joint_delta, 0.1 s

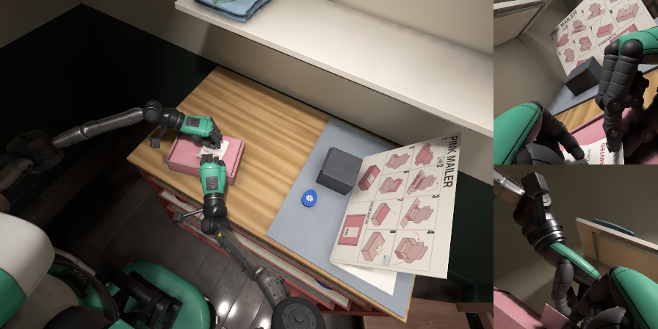R joints 96 52 -117 117 -58 -47 137, 558 -32 943, 71 50 -49, 40 28 87, 0, tips 18 41 124, 17 53 124, 6 45 63, -10 43 56, -22 42 51. L joints 75 31 -64 81 96 -43 -33, 617 -23 935, 18 -38 -91, -37 83 -42, 0, tips 16 -42 122, 16 -58 125, 6 -44 74, -10 -41 66, -22 -39 59. Torso joints 210. Base. Camera 233 -308 1640, 46 19 -87, 48 -88 6

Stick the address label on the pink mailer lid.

R502501501502500501500500t501509497i501489495m500499500r500499500l501499501 L497497497495499501496505t499512503i500500500m499500500r500500500l501500500 B500500500
